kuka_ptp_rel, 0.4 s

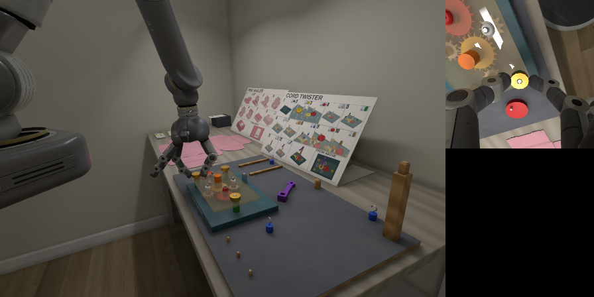R joints 31 28 16 132 -28 26 -121, 435 -110 87, 0 0 -100, -46 89 0, 24, tips 0 -25 176, 30 122 159, 0 23 178, -30 121 160. Torso joints 804. Base. Camera -63 -547 374, 79 52 -32, 53 -85 -8

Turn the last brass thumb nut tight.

PTP_REL {A1 -10.27, A2 -0.72, A3 -11.19, A4 -0.39, A5 14.25, A6 -0.80, A7 32.30}
GRIP(7.8)
SET_thumb({thumb_x 0.0, thumb_y 5.3, thumb_z -1.4})
SET_index({index_x 0.0, index_y -8.6, index_z 5.3})
SET_middle({middle_x 0.0, middle_y -5.1, middle_z -2.0})
SET_ring({ring_x 0.0, ring_y -11.5, ring_z 8.9})
